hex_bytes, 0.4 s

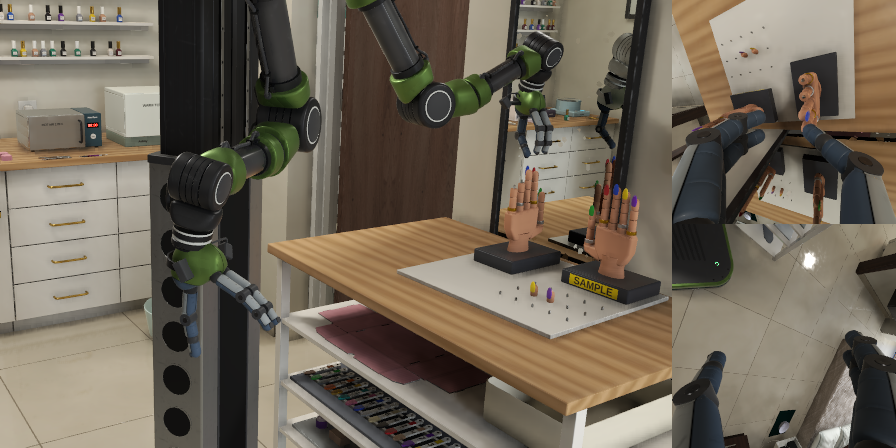R -140 495 1144, 46 87 -19, 80 -50 -33, 126, tips 0 -75 146, 12 74 147, -12 74 147. L 495 336 1961, 11 94 -31, -32 33 89, 41, tips 0 29 145, 12 -28 147, -12 -28 147. Base. Camera 637, 1 27 96, 100 -4 0

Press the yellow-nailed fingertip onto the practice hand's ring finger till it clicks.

800800800800800800000800800800800800800800800800906576BAF9377105E2AC5800800800800800800800800800800800800
